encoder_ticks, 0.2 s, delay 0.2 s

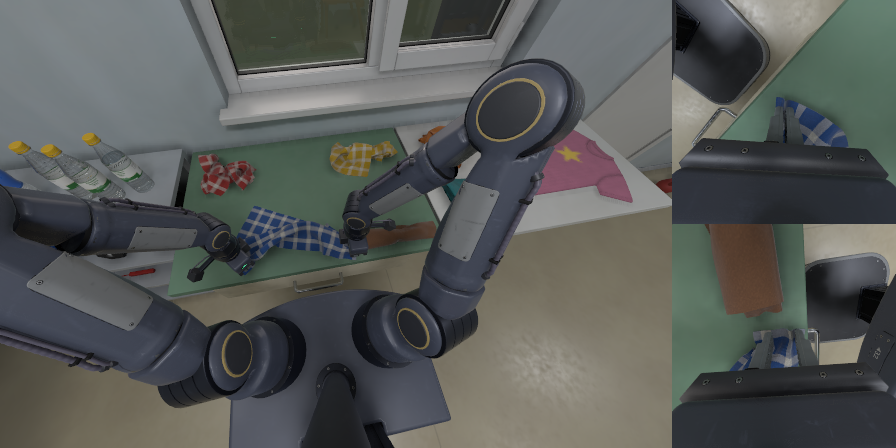R joints -13 32 8 133 -48 32 -23, 305 -115 782, 0 0 -100, -100 4 0, 30. L joints 3 22 1 136 -47 29 -10, 306 219 782, 0 0 -100, 77 64 1, 2. Torso joints 435. Base. Head -10 60. Camera 37 -11 1432, 49 -9 -87, -18 -98 0
1906,2407,2144,3563,1500,2414,1786,30,2086,2299,2064,3594,1518,2381,1934,2,435,0,0,2048,1932,2733

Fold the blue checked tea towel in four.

1919,2368,2175,3559,1546,2456,1746,38,2086,2299,2064,3593,1519,2381,1934,0,435,0,0,2048,1932,2733
